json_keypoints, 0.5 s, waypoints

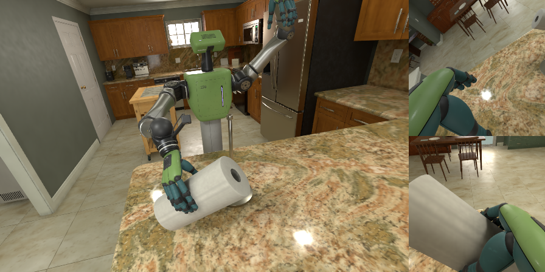R 813 -233 1109, 26 55 -80, 90 -44 -1, 93, tips 15 -7 124, 21 101 125, 5 101 126, -12 101 122, -28 100 104. L 395 239 1523, 0 0 -100, -100 -6 0, 96, tips 15 12 123, 21 -106 124, 4 -106 125, -13 -107 122, -28 -104 102. Camera 1229 -269 1483, -89 15 -44, 22 97 -10
{"right": {"points": [782.3, -298.7, 1204.3, 762.7, -208.0, 1109.5, 864.0, -258.2, 1108.0], "thumb": [15.0, -7.1, 123.6], "index": [20.8, 101.3, 125.4], "middle": [4.6, 100.6, 125.7], "ring": [-12.2, 100.5, 122.2], "little": [-28.4, 100.3, 104.3]}, "left": {"points": [395.3, 239.0, 1643.0, 337.3, 235.6, 1523.0, 453.1, 242.2, 1523.0], "thumb": [15.0, 12.0, 123.1], "index": [21.1, -105.6, 124.2], "middle": [4.0, -106.2, 125.3], "ring": [-12.5, -106.9, 121.5], "little": [-28.1, -104.4, 102.2]}}

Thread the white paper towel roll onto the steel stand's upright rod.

{"right": {"points": [775.0, -330.8, 1203.6, 773.4, -217.0, 1141.2, 862.9, -259.4, 1140.1], "thumb": [12.9, 13.9, 124.6], "index": [19.9, 84.7, 129.0], "middle": [4.6, 90.6, 126.7], "ring": [-11.8, 94.5, 123.2], "little": [-28.3, 101.0, 103.9]}, "left": {"points": [395.1, 239.1, 1643.0, 337.2, 235.8, 1523.0, 453.0, 242.4, 1523.0]}}
